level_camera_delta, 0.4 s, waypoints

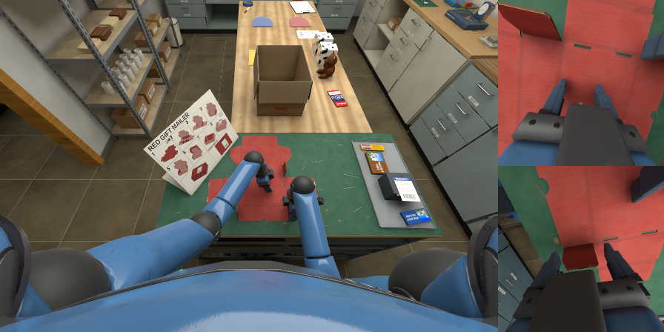R 181 807 288, 0 100 0, -1 0 100, 84. L 96 832 420, 34 94 0, 1 0 -100, 55. Base. Head 0 58. Camera 850, 0 85 53, 100 0 0

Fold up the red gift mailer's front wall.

R500497516500500500500 L500514501500500500500 B500500500
